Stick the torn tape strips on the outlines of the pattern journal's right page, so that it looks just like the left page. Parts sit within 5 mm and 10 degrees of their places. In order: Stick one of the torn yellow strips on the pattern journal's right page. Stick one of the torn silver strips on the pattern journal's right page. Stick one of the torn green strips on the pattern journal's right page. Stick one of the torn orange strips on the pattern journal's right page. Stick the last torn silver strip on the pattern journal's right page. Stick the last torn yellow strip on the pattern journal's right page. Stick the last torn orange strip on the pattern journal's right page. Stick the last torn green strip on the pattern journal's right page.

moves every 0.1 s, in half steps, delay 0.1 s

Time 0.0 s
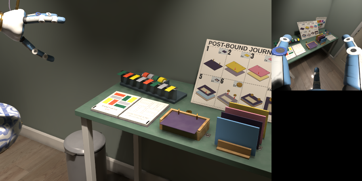C526 R440574508591529530520534408142t500418647i571541647m429541647e333542551

hold
R500498500t500506500i495497500m505497500
R500496500t500512500i490494500m510494500
R500494500t500511500i490494500m510494500
Rt500509499i491495499m509495499
Rt500506500i491495500m509495500
Rt500505500i490495500m510495500
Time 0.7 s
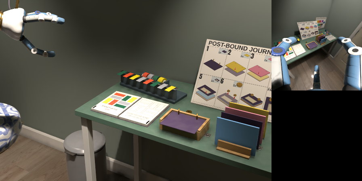C526 R440573508591529530520534408121t500431647i559534647m441534647e333542551

Rt500506500i490494500m510494500
Rt500507500i490494500m510494500 B501500500
Rt500508500i490494500m510494500 B506499500
Rt500508500i490494500m510494500 B514497500
Rt500508500i490494500m510494500 B524494500
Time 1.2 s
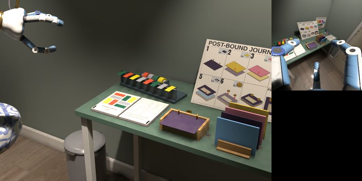C526 R441573508591529530520534408091t500441647i544526647m456526647e334542551

Rt500508500i490494500m510494500 B531492500
Rt500508500i489494500m511494500 B538491500
Rt500511500i489494500m511494500 B543490500
Rt500512500i489494500m511494500 B547489500
Rt500512500i495497500m505497500 B547488500
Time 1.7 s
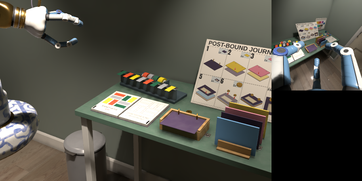C526 R458573513591529530520534408059t500455647i529517647m471517647e351542557

Rt500512500i495497500m505497500 B547489500
Rt500513500 B544489500
Rt500505498i491495497m509495497 B541490499
Rt500501500i499499500m501499500 B534492499
Rt500502500i501501500m499501500 B527494500
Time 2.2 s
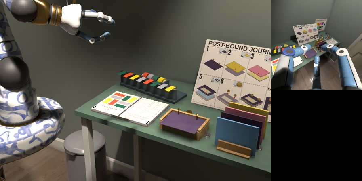C526 R481573520591529530520534408033t500473646i520512646m480512646e373542563

Ri503502501m497502501 B517496500
Rt500503500
hold
hold
hold
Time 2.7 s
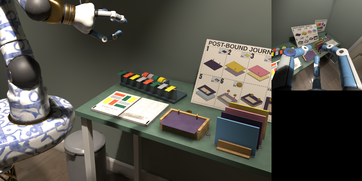C526 R488573522591529530520534408032t500475646i521512647m479512647e381542566

hold
hold
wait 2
R504500499504498499500
R508500499508494499500e501488473
R512500498514492498500e502482457
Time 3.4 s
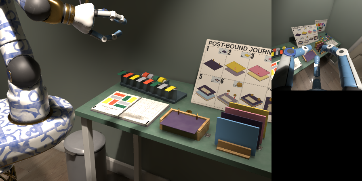C526 R488573522591529530520534408032t500476646i521512647m479512647e381542565

R516502497518490499500e507480448
R520506498524490500500e513478439
R524512496529490501500e520476429
R528518495531488503500e529476424
R534528498534488506500e544478419
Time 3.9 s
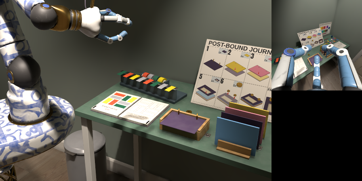C526 R493574522588522543528550418032t500476646i521512647m479512647e384537551

R543540500537488512500e559482420
R548554506535490516500e576484423
R551568511532490519500e590492435
R552582519529490523500e605498451
R554594527523492526500e617508471
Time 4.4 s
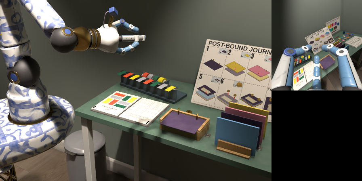C526 R504586523580516557528575440032t500476646i521512647m479512647e401532531

R551604535518492529500e623516492
R545612545510492531500e626524520
R540614550501492530500e622534545
R532608553493492528500e611540571
R525602559484490525500e596548594
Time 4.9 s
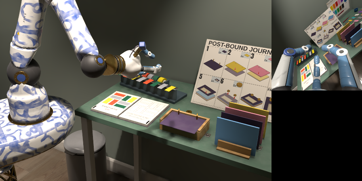C526 R516613533570527566511588453032t500476646i521512647m479512647e433537532

R519588560477490518500e577554612
R513576563472488513500e555560626
R510560565469484508500e534568634
R508542568468482502500e510570634
R509524570467482496500e489570632
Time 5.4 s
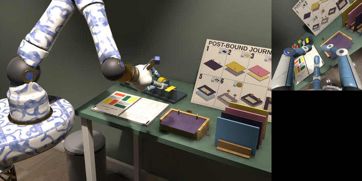C526 R521635549556551565504577437032t500476646i521512647m479512647e452552561

R505510574468480492500e474572625
R502500579469478487500e460570613
R500490579473476485500e451566598
R496484580477478484500e446562585
R494482576481478485500e446556571
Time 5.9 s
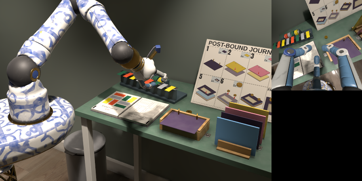C526 R522638568550564558523555420032t500476646i521512647m479512647e444570592

R490480569483480485500e447548556
R488482559487484486500e453540543
R489484549490486490500e461528531
R492490534495490493500e475520519
R497494517497494496500e489510508
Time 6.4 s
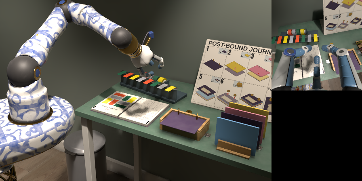C526 R519633585548567556542539418032t500476646i521512647m479512647e431582606

hold
hold
hold
R500504500
R507526507
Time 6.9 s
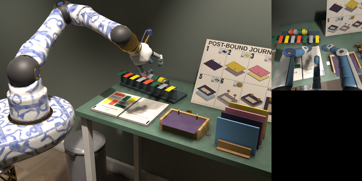C526 R519632587548567557544537419032t500476646i521512647m479512647e430583607

R515552518
R527582528498500500500e517548513
R532602533e521564516
R535618538498502502500e525572514
R538614542e522568510
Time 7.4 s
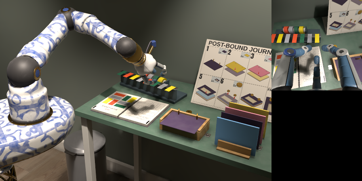C526 R524648593547568556545537418032t500476646i521512647m479512647e433592609

R541584547502502498500e517554505
R541548547503502495500e513536502
R536522542e506520501
R526508532e506512499
R515502518
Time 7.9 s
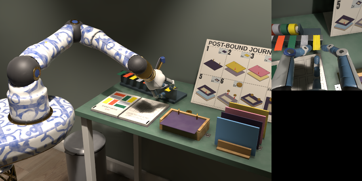C526 R534666604548567557544537418032t500476646i521512647m479512647e438603610

hold
hold
hold
R501500504t500505500i496497500m504497500
R503500506
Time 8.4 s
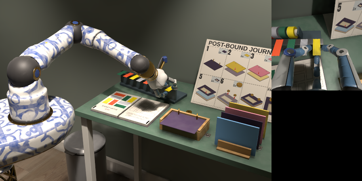C526 R536666607548567556544537418032t500476646i521512647m479512647e438604610

Rt500505500i496497500m504497500
Rt500505500i495497500m505497500
Rt500505500
Rt500505500i495498500m505498500
Rt500505500i495497500m505497500
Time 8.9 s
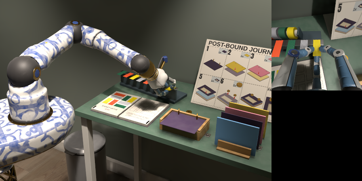C526 R536666607548567556544537418016t500484646i514508647m486508647e438604610

Rt500505500i495497500m505497500
Rt500505500i495497500m505497500
Rt500505500i495497500m505497500
Rt500505500i495497499m505497499
R500496500t500501499i497498498m504498498
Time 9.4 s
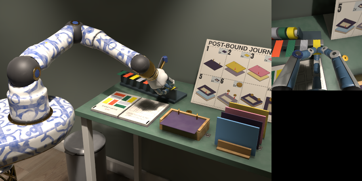C526 R536666607548567556544537418002t500491647i508504647m492505648e438604610

R500482498t500505497i492496495m509495494
R495466495t500509494i488494491m514492490
R490454488t500510494i487494491m514492490e493474497
R482452479500498502500t500510494i487494492m514492491e491472497
R459468463498494502500e491476497
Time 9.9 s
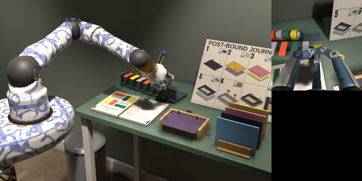C526 R535659605549567556544537418000t500493646i506503645m493504646e437600610

R435492453495490505500t500509495i487493492e484484503
R416526483491486508500e466502514
R406556521486482511500e443518524
R401572536482480513500e436530526
R410570529480482514500e439530521
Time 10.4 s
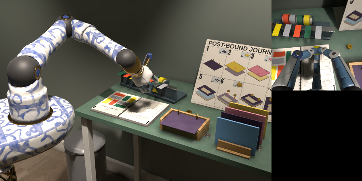C526 R515664602538573556551534421000t500493645i506503646m493504646e429599612

R435552502473490519500e456520514
R462532479465496523500e479512506
R481516475460498526500e491512504
R489508486456498528500e498514502
R495504493454498529500e508518501
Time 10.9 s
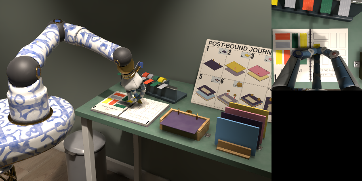C526 R502675600520592535551520417000t500493645i506503646m493504646e419604616

R499504494454500529500e516520499
R500506498458500526500
R500504500461500521500
R500504500471500518500
R502504500478500514500e520520496
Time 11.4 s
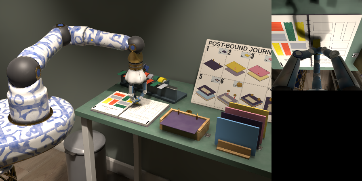C526 R501676598499600497549498413000t500493645i506503646m493504646e422609616

R502502502487500508500
hold
hold
hold
hold
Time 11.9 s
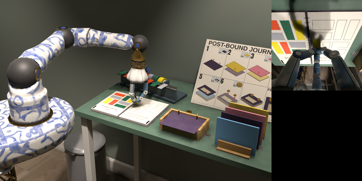C526 R501676598494599490549494413000t500493645i506503646m493504646e425612615

hold
R497500492500504500500
R491502485500508500500
R491506483
R493512485
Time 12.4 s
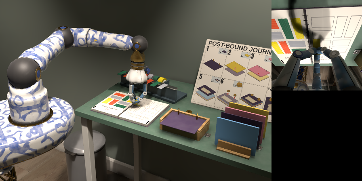C526 R500677596493599490546494411000t500493645i506503646m493504646e425612615

R494516489
R495516493
R497518496
R500520498m513491491
R500514498
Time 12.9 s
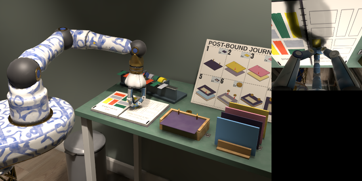C526 R499681594493599490546494411000t500493645i506503646m493504646e424613616

hold
hold
Rt500499501i501501501m497502500
hold
Rm497502500
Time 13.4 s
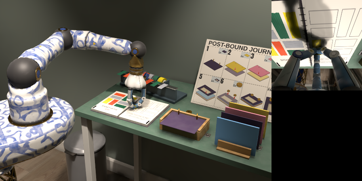C526 R499682594493599490546494411000t500493645i506503646m492505647e424613616

Ri501501502m497501500
Ri501502502m497501500
Rm496501500
hold
hold
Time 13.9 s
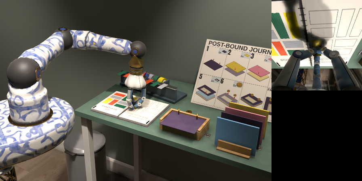C526 R499681594494599490546494411003t500493646i506503646m487508647e424613616

hold
Rm491505498
R500504500i503502502
Ri504503502m491505498
R500500500i505504503m488507500
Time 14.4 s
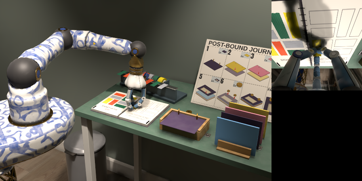C526 R499681594493599490546494411009t500492646i506503646m480512645e424613616

R500494498500502500500m488507501e500500500
R502488502504500497500i505503503m491505501e498498500
R508490513511496494500e494494501
R514496524516492489500i498498499m499501501
R511508518514494489500i496497498
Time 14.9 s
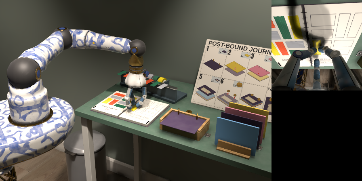C526 R500680596496600495547497412023t500492646i511507649m468519646e423613616

R506516509511496494500
R502514502506500497500
Ri499499499
Ri499498499
Rm500500501
R498502500
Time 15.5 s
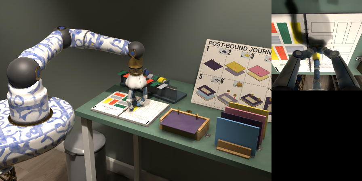C526 R501681598501600501549501413020t500492646i507504647m468519646e423612616

R502478502508500497500i500499500m500500501
R509452503515502491500t500499500i500501500m499500500e497466496
R523444506529506481500t500492500i507504500m496502499e499456494
R541454511544510472500t500484500i514508500m493504500e503458493
R551464513552514464500m495503500e512462490
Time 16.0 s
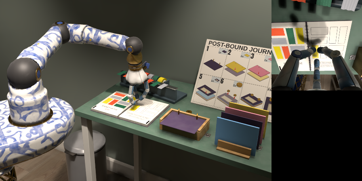C526 R505673600510598516547509412027t500487646i510506647m466520646e422606615

R555470512554514462500m498501500e513472492
R555472514552514460500m501499500e515484493
R556474518548514461500m503498500e519490492
R554488529537510469500m504498500e518506497
R552502539523506480500m504498500e518518499
